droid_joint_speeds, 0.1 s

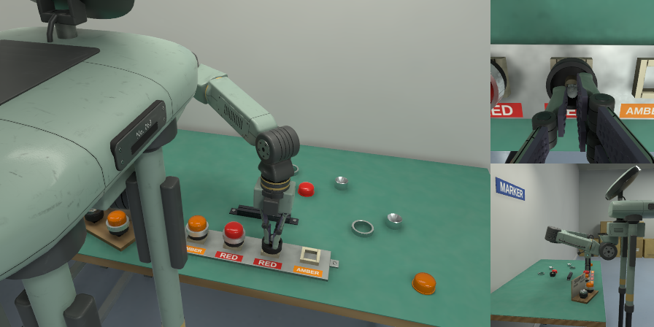R joints -6 106 86 139 76 81 -132, 359 -285 58, 0 0 -100, 0 -100 0, 8. Torso joints 605. Base. Camera -377 -400 716, 83 20 -52, 24 -97 1

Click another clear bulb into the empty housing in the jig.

[0.00, 0.00, 0.00, 0.00, 0.00, 0.00, 0.00, 0.81, 0.000, 0.000, 0.000, 0.00]
